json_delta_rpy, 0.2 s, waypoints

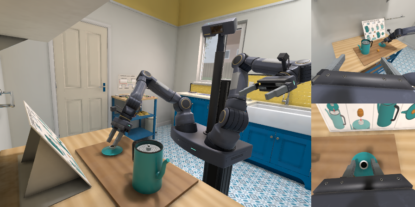R 611 -75 69, 54 16 -82, 27 -96 0, 46. L 206 354 360, 86 -29 -43, -34 -94 -5, 110. Base. Camera 803 647 409, -51 -84 -18, -86 51 5

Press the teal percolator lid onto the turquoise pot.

{"right": {"position": {"x": 0.0, "y": 0.0, "z": -20.0}}, "left": {"position": {"x": 0.1, "y": 0.8, "z": -0.3}, "rotation": {"roll": 0.0, "pitch": -0.1, "yaw": 0.0}}, "base": {"forward": -0.2, "left": 0.4, "turn_left": 0.0}}
